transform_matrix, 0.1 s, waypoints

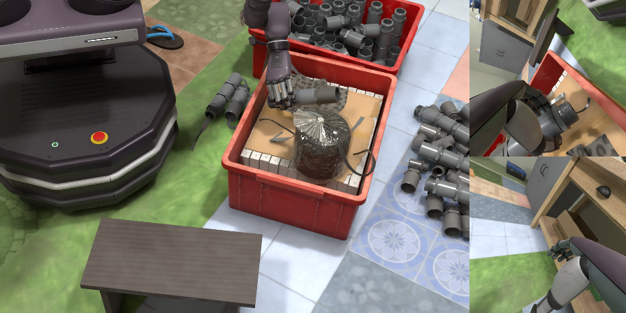R 686 -396 561, 0 0 -100, 100 0 0, 114, tips 15 -24 137, 21 109 141, 4 109 141, -13 110 136, -28 111 118. L 165 614 243, 24 33 -91, -85 53 -3, 41, tips 14 -11 140, 21 -66 141, 4 -67 140, -12 -67 136, -28 -64 121. Camera 1445 136 1496, -65 17 -74, 23 97 2
right matrix: -0.001 1.000 -0.002 0.686 1.000 0.001 -0.001 -0.396 -0.001 -0.002 -1.000 0.561; gripper: 0.114; thumb: 0.015 -0.024 0.137; index: 0.021 0.109 0.141; middle: 0.004 0.109 0.141; ring: -0.013 0.110 0.136; little: -0.028 0.111 0.118
left matrix: -0.473 -0.848 0.239 0.165 -0.781 0.529 0.331 0.614 -0.407 -0.031 -0.913 0.243; gripper: 0.041; thumb: 0.014 -0.011 0.140; index: 0.021 -0.066 0.141; middle: 0.004 -0.067 0.140; ring: -0.012 -0.067 0.136; little: -0.028 -0.064 0.121

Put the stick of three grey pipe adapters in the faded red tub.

right matrix: 0.000 1.000 -0.001 0.686 1.000 0.000 0.000 -0.396 0.000 -0.001 -1.000 0.560
left matrix: -0.504 -0.846 0.174 0.166 -0.816 0.532 0.224 0.616 -0.282 -0.029 -0.959 0.219; gripper: 0.027; thumb: 0.014 -0.045 0.132; index: 0.020 -0.048 0.135; middle: 0.004 -0.058 0.137; ring: -0.012 -0.063 0.134; little: -0.028 -0.063 0.120
